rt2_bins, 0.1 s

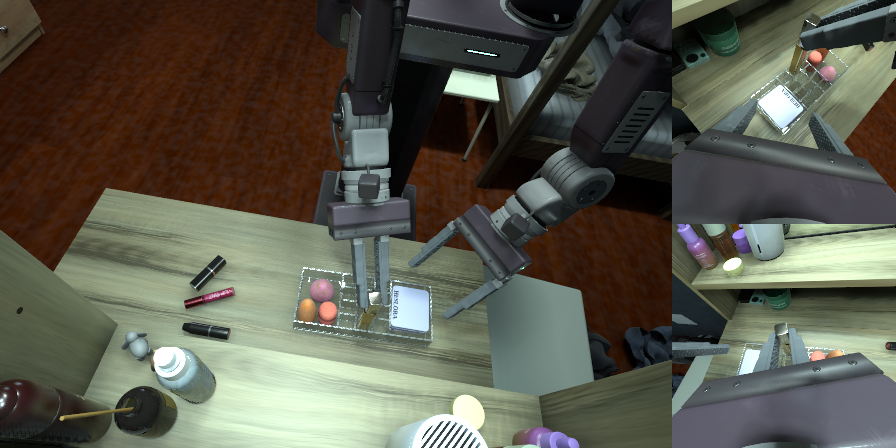R 585 -42 135, 71 23 -67, 31 -95 0, 19. L 527 67 91, 36 -50 -79, -81 -59 0, 90. Camera 808 -117 652, -55 1 -83, -14 99 10

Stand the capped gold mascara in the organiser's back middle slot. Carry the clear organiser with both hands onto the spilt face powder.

0 128 128 123 128 128 128 253 128 128 128 128 128 128 46
